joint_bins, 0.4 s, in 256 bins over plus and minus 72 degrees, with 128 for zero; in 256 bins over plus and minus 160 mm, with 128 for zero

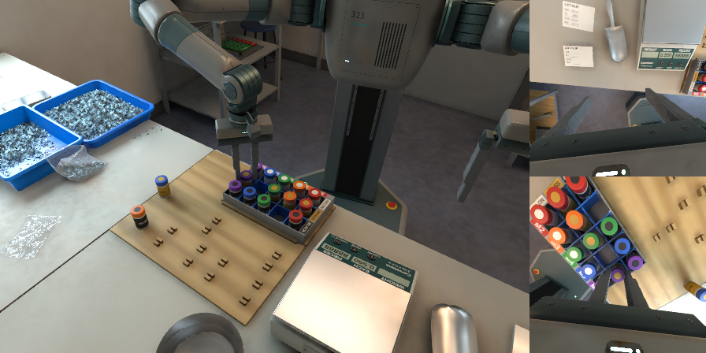R joints 103 45 -113 118 -89 73 40, 529 -225 66, 0 0 -100, 52 -85 0, 31. L joints 106 49 -93 98 -78 97 -130, 608 309 237, 0 0 -100, 0 -100 0, 128. Torso joints 597. Base. Camera 1166 76 689, -69 -27 -67, -36 93 0

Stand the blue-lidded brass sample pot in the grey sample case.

130 129 129 128 131 130 127 91 128 128 128 128 128 128 128 255 128 128 128 128
